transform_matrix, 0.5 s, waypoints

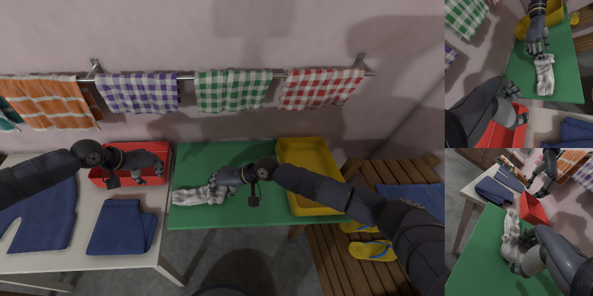R 477 2 862, 4 15 -99, 24 96 16, 41, tips 15 19 124, 21 75 125, 4 75 125, -13 75 121, -28 78 109. L 488 240 943, 0 0 -100, -61 79 0, 38, tips 15 -21 124, 21 -74 125, 4 -73 125, -13 -74 121, -28 -75 109. Base. Head 0 50. Camera 127 0 1529, 64 0 -77, 0 -100 0
right matrix: -0.969 0.244 0.037 0.477 0.246 0.957 0.153 0.002 0.002 0.157 -0.988 0.862; gripper: 0.041; thumb: 0.015 0.019 0.124; index: 0.021 0.075 0.125; middle: 0.004 0.075 0.125; ring: -0.013 0.075 0.121; little: -0.028 0.078 0.109
left matrix: -0.793 -0.610 0.000 0.488 -0.610 0.793 -0.002 0.240 0.001 -0.001 -1.000 0.943; gripper: 0.038; thumb: 0.015 -0.021 0.124; index: 0.021 -0.074 0.125; middle: 0.004 -0.073 0.125; ring: -0.013 -0.074 0.121; little: -0.028 -0.075 0.109
base: 0.000 0.000 0.000
head: 0.000 0.874

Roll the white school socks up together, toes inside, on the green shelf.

right matrix: -0.970 0.239 0.055 0.477 0.245 0.938 0.246 0.002 0.007 0.252 -0.968 0.843; gripper: 0.042; little: -0.028 0.077 0.109
left thumb: 0.015 -0.020 0.124; ring: -0.013 -0.073 0.121
head: 0.002 0.874
